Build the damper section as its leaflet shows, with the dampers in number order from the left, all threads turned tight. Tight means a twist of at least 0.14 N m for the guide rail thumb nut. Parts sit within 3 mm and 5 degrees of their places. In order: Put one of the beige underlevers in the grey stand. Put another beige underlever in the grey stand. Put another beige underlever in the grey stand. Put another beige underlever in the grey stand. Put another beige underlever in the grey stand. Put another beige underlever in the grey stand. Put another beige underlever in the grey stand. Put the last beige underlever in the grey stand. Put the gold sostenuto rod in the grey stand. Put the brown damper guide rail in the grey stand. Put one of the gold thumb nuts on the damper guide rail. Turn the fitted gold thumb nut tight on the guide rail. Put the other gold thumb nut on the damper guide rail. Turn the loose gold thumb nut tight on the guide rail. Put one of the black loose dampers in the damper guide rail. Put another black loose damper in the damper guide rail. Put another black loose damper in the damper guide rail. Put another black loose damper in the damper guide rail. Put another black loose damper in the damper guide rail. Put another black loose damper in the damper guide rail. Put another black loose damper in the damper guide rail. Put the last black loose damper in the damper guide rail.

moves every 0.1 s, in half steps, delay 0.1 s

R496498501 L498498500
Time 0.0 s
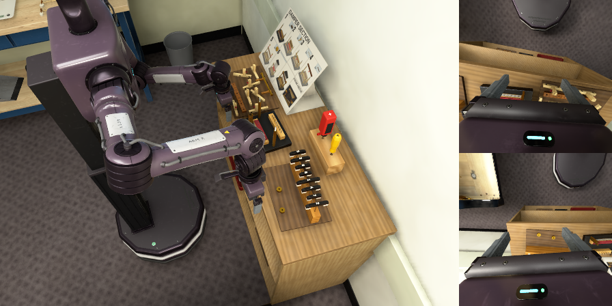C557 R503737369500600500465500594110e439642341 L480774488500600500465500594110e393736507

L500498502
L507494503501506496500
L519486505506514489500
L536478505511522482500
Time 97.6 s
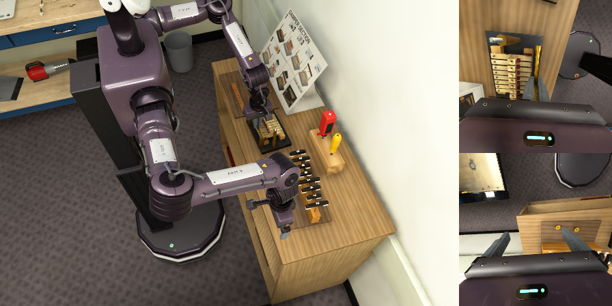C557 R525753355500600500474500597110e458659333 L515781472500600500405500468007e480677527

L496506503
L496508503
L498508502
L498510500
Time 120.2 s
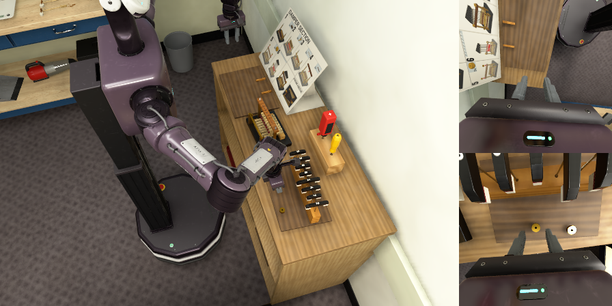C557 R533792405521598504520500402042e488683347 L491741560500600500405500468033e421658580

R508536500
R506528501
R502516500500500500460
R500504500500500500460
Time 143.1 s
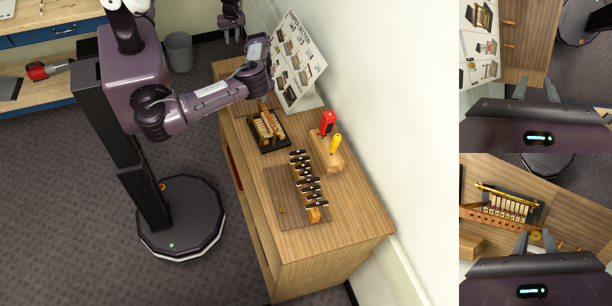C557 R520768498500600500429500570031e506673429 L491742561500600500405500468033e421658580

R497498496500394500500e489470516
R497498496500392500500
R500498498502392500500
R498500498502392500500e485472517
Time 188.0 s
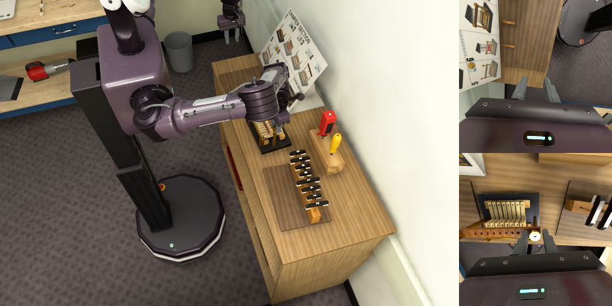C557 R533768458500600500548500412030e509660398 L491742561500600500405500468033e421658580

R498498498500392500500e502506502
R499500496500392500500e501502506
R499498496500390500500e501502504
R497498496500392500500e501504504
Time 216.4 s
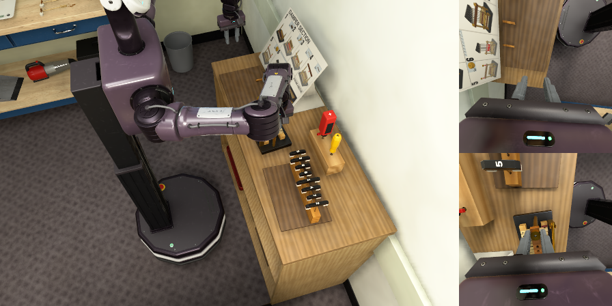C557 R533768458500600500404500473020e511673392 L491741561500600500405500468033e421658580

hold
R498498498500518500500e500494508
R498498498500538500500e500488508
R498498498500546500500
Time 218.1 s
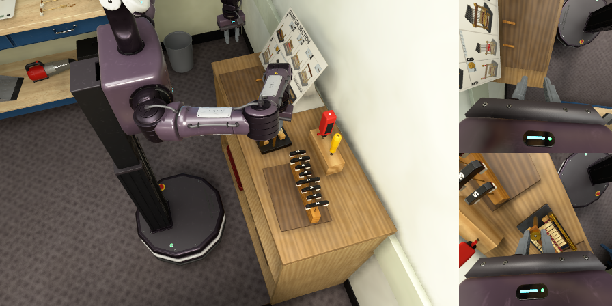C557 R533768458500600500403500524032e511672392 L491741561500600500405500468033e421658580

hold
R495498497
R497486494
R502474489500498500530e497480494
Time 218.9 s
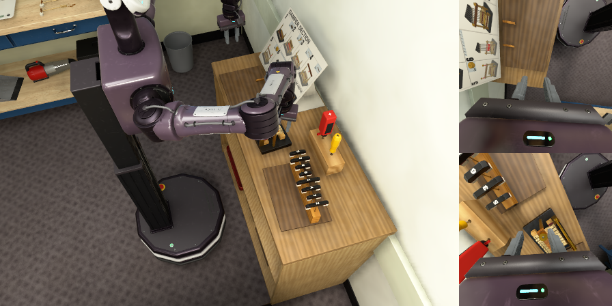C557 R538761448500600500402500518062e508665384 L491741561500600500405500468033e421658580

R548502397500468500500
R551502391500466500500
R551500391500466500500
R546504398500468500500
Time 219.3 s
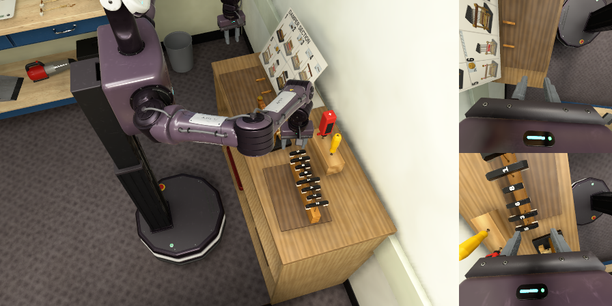C557 R550762424500600500400500492062e504664372 L491741560500600500405500468033e421658580

R539510413500476498500
R530516431500486498500
R518524456498494500500
R508528478498498500500
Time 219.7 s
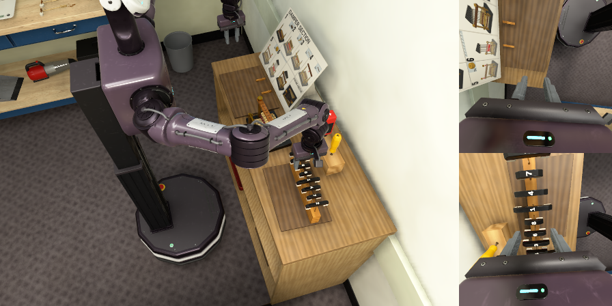C557 R557765409500600500402500480062e502666367 L491741560500600500405500468033e421658580

R503522493
R499512496
R498504498
hold
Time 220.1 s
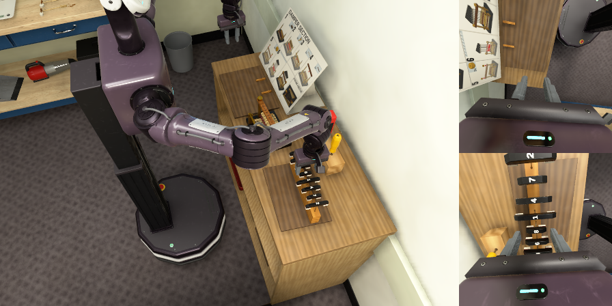C557 R557769408500600500402500480062e502668368 L491742561500600500405500468033e421658580

hold
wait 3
R496500501
hold
hold
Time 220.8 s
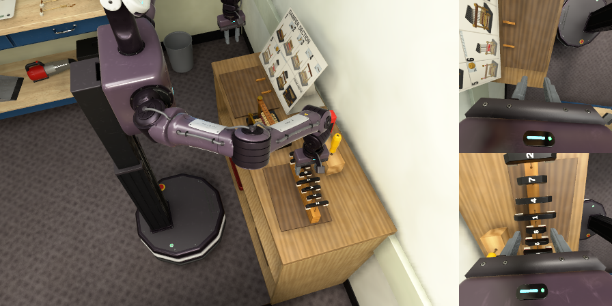C557 R557769408500600500402500480062e503668368 L491741560500600500405500468033e421658580

hold
R498508498e505514505
R498518498e504522501
R496524499e504524501
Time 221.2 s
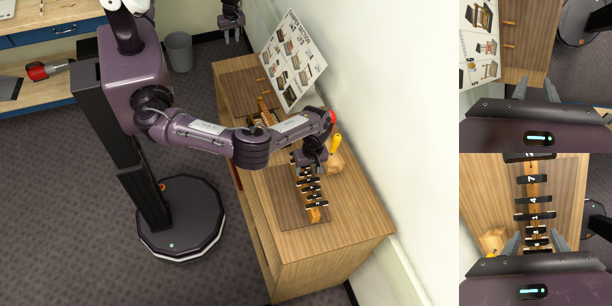C557 R557771408500600500402500480062e503669367 L491741560500600500405500468033e421658580

R498524498500502498500e505522503
R497518496
R498508498502500500460
R498504500502500500460
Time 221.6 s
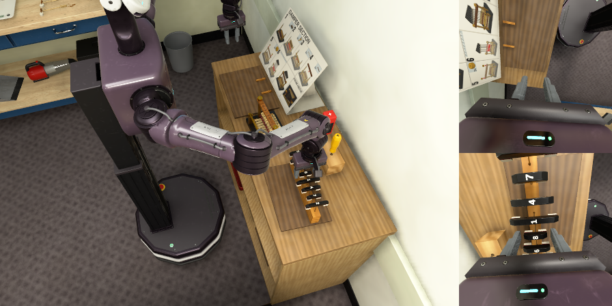C557 R557775408501600500402500480062e503673367 L491741560500600500405500468033e421658580

R498500500500500500460
hold
R498498498500500500460
R498498498500500500490
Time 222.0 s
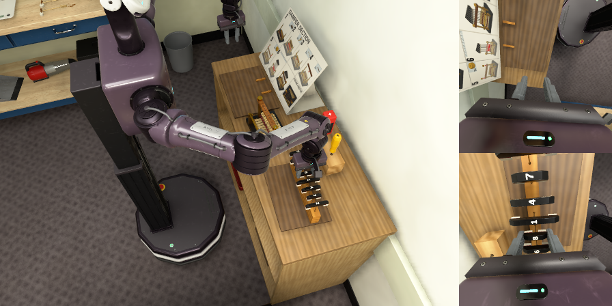C557 R557776408500600500402500480046e503674367 L491741560500600500405500468033e421658580

R498496498500500500490
R498482498500500500490
R498464498
R496446499
R496430501
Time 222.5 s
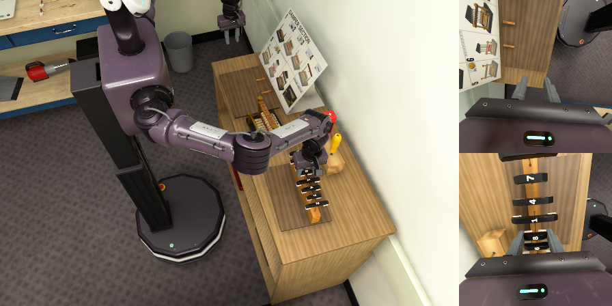C557 R557770408500600500402500480045e502671366 L491741560500600500405500468033e421658580

R496418501
R496410503
R488402521e492444514
R476400547e493426530
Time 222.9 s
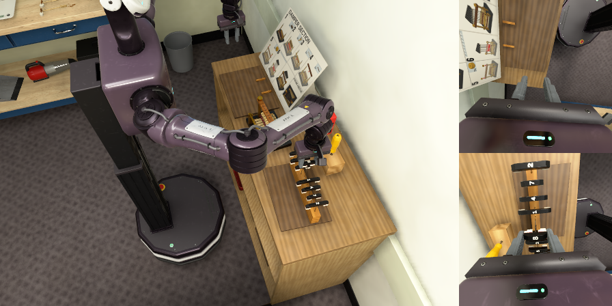C557 R557755408501600500402501480045e500666364 L491741560500600500405500468033e421658580

R462424578498496500500e500438545
R448458603500492500500e510462553
R445482616500492500500e514468563
R445490618500492502500e518474572
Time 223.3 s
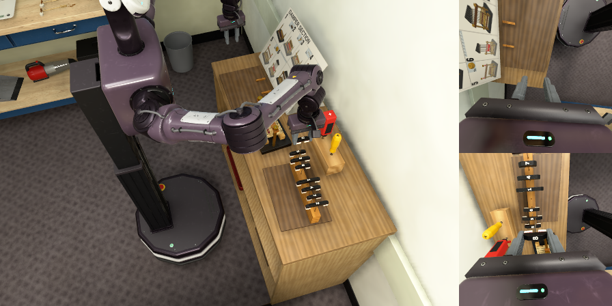C557 R548738428501600500403501477045e500651375 L491741561500600500405500468033e421658580

R443492619502490502500e518486576
R443492617502490500500e516494576
R445494608502492500500e515498579
R451500597502494502505e508494576
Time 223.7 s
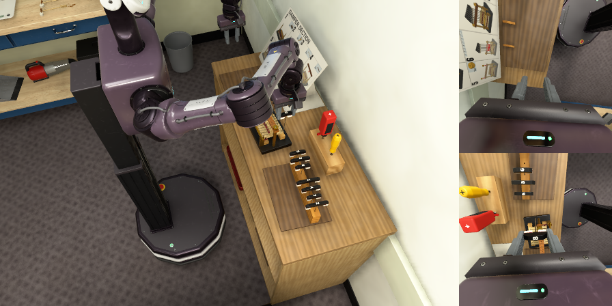C557 R537737451501600500404501471045e503648387 L491742561500600500405500468033e421658580

R468512565502496502500e505500558
R484524534
R492524510
R498516498
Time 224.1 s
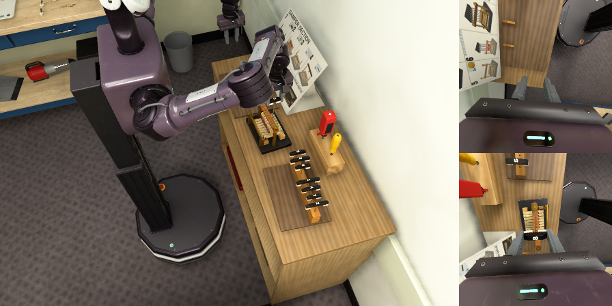C557 R530739468500600500405500468045e504648399 L491742561500600500405500468033e421658580

hold
R497500496
hold
hold
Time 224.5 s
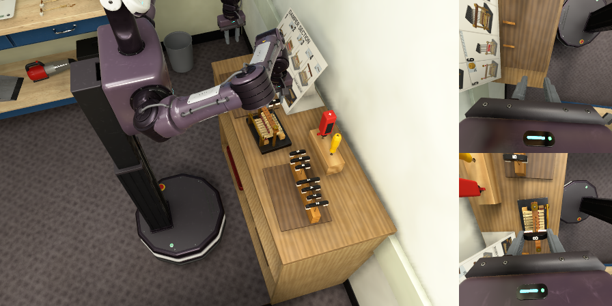C557 R530742468500600501405500468046e505649400 L491741560500600500405500468033e421658580

hold
R499500496
hold
hold
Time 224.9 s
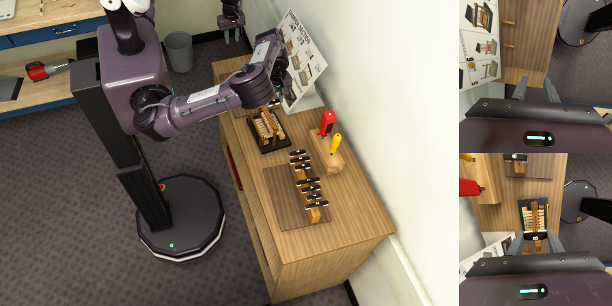C557 R530742468500600501405500468046e505649400 L491741561500600500405500468033e421658580

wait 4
R497498494
hold
hold
hold
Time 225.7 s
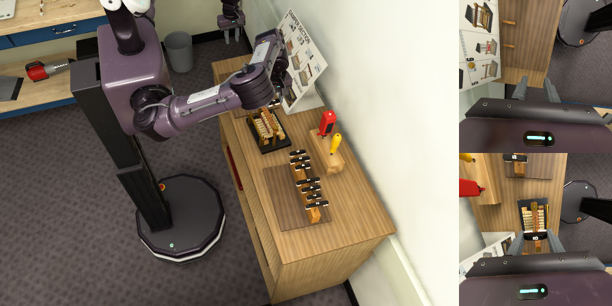C557 R530742467500600501405500468046e505649399 L491742561500600500405500468033e421658580

R500502498
R497506496500498498500
R497508494
R497510496
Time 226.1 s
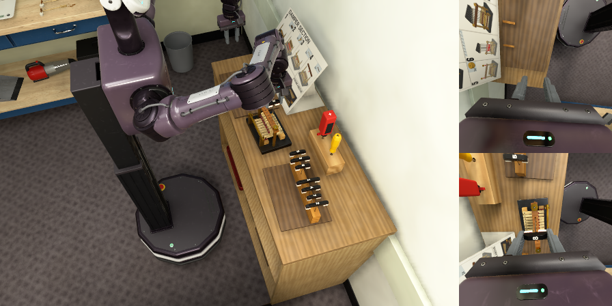C557 R530743467500600501406501467046e505650399 L491742561500600500405500468033e421658580

R499510496
R499510496
R498510498
R498510498498500500500
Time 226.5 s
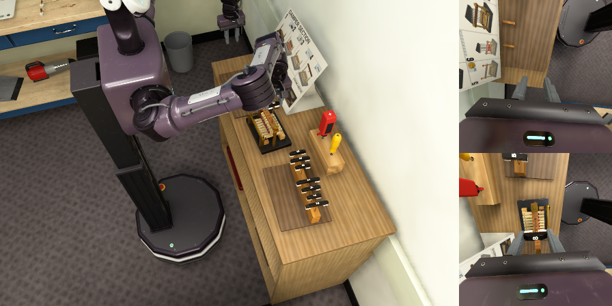C557 R530745467500600501406501467046e505651399 L491741561500600500405500468033e421658580

R498508498
R497510496
R497510496
R497510496
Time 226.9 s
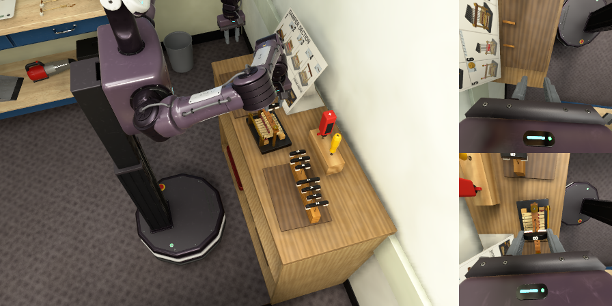C557 R530748467500600500406500467046e506652401 L491742561500600500405500468033e421658580

R497510496
R498510498
R498510498
R497510496
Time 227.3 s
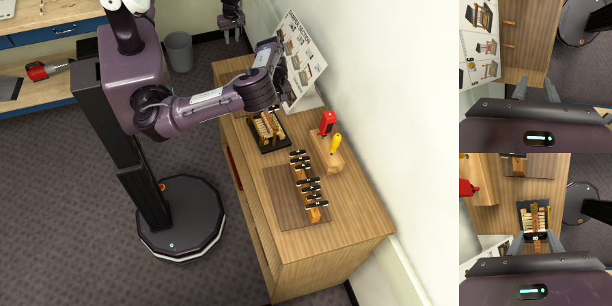C557 R530750467500600500406500467046e506654401 L491741561500600500405500468033e421658580

R497510496
R497510496
R497510496
R497510496
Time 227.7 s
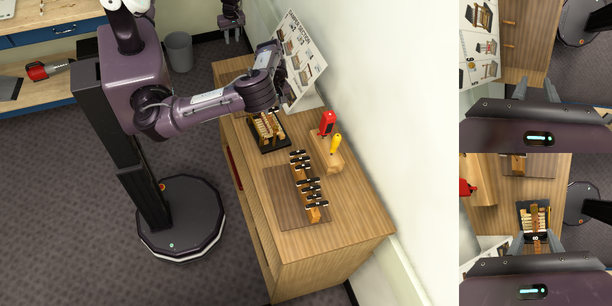C557 R530752467500600500406500467046e507655401 L491741561500600500405500468033e421658580

R497510496
R497508496
R497508496
R497510496
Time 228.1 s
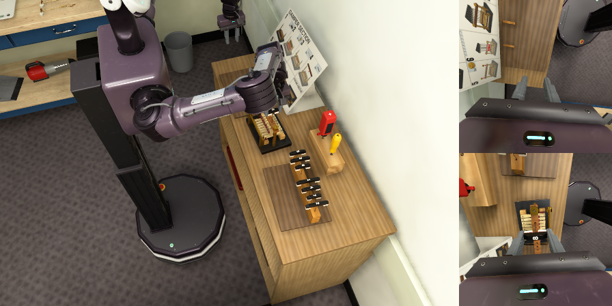C557 R530755467500600500406500467046e507656401 L491742561500600500405500468033e421658580

R497512496
R497510496
R497510494
R497510494
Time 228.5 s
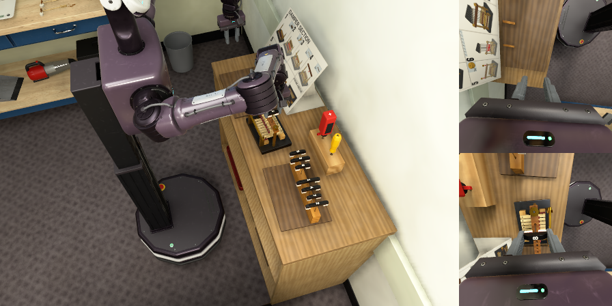C557 R530757467501600500406501467046e508658402 L491742561500600500405500468033e421658580

R497508496
R497508496
R497506496e500500508
hold
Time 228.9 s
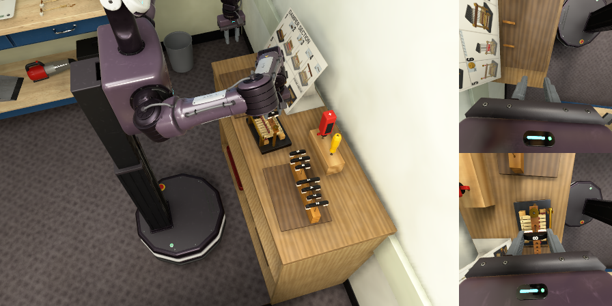C557 R530759467501600500406501467046e508659402 L491742561500600500405500468033e421658580

hold
hold
R497500496500500500512
hold
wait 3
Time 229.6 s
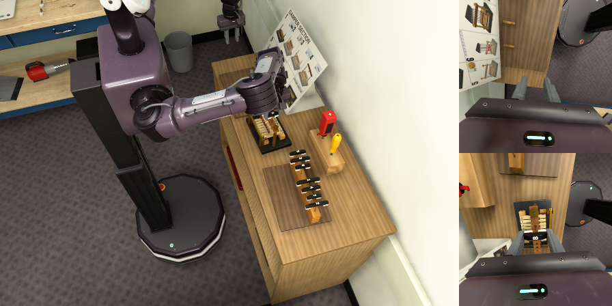C557 R530760467501600500406501467050e508658402 L491741561500600500405500468033e421658580

hold
R502498489500500500510
R508498476
R517500450500502500500
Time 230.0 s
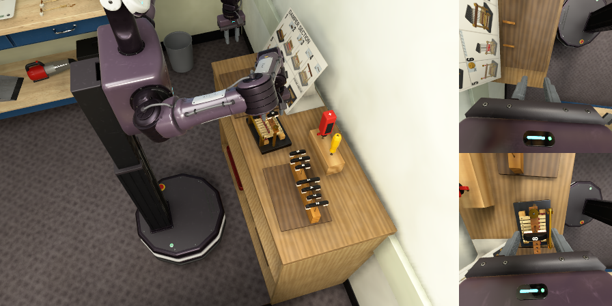C557 R530760466500600500406500467068e508658402 L491742561500600500405500468033e421658580

R528500421
R536500398502504500500e491496430
R543502382502506500500e489508421
R544504378500508500500e486520417
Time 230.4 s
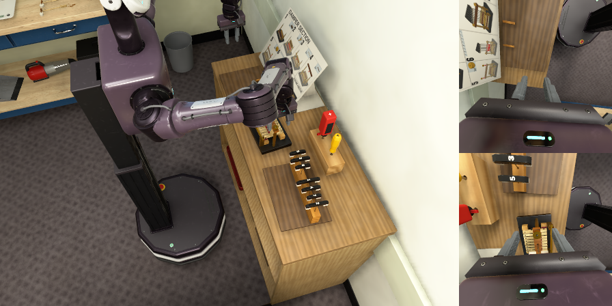C557 R536760451500600500405500469068e507658389 L491742561500600500405500468033e421658580

R546504377500508500500e482518424
R544502378500506500500e481526432
R546502377498506500500
R544504378498508498500
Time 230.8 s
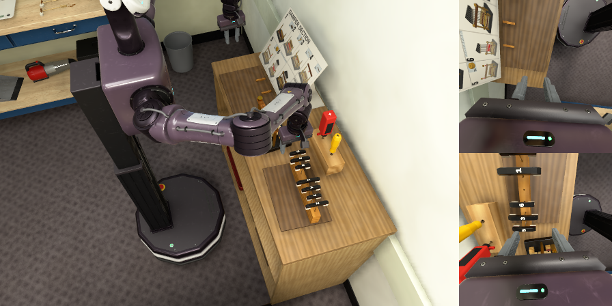C557 R548761421500600501403500475068e501663367 L491741560500600500405500468033e421658580

R544502378500508498500
R543504384500506500500e486520470
R541510393e495524483
R529520417498502500500e499520492
